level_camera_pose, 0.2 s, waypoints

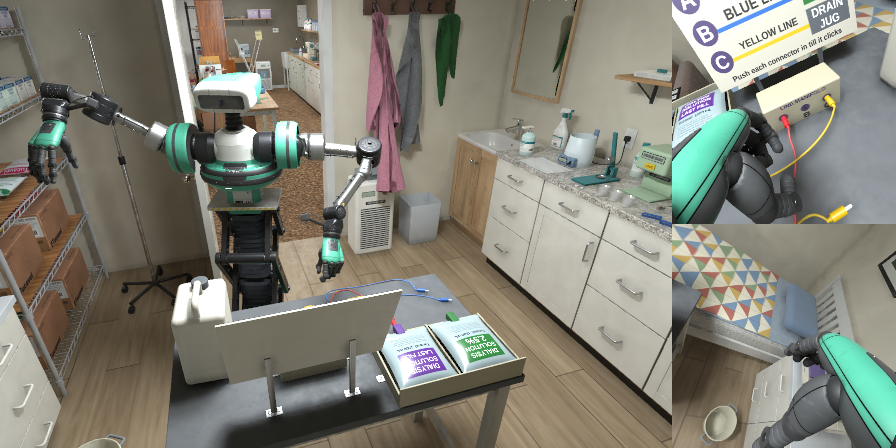R -768 387 1077, 0 100 0, 0 0 -100, 96, tips 15 -12 123, 21 106 124, 4 106 125, -13 107 122, -28 104 102. L -67 789 1121, -32 94 -8, -24 0 97, 15, tips 17 -26 107, 17 -68 108, 7 -44 74, -10 -40 66, -21 -39 59. Base. Camera 1754, -1 46 89, 100 2 0
R308597519500600500500500400096t500500500i500500500m500500500r500500500l500500500 L483697530468594492476500597015t500500500i500500500m500500500r500500500l500500500 B500500500

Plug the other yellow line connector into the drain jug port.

R307597519500600500500500400096 Lm500500499l500500499 B489471538
